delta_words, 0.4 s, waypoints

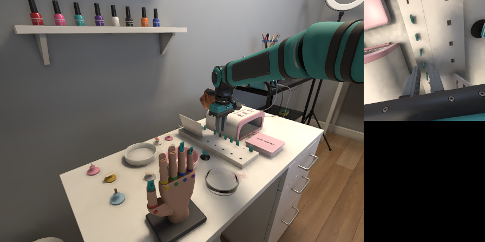R 161 374 719, 0 100 0, -77 0 -64, 18. Camera 435, 0 42 91, 100 1 0

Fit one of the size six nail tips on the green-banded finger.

R down 10
